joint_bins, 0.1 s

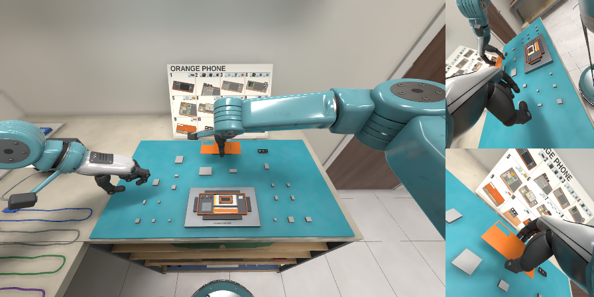R joints 104 14 -100 98 54 -78 90, 547 3 88, 2 0 -100, 100 1 2, 57, tips 15 10 124, 21 82 126, 4 82 125. L joints 124 82 -120 131 101 -48 -21, 382 246 95, 0 0 -100, -43 90 0, 14, tips 17 -27 106, 18 -67 108, 6 -43 74. Torso joints 261. Base. Head 0 46. Camera 168 0 466, 70 0 -72, 0 -100 0

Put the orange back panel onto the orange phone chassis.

128 129 128 145 127 119 140 112 128 128 128 128 128 128 128 128 128 128 128 128 128 128 128 128 36 128 128 128 128 128 128 128 128 128 128 128 128 128 128 128
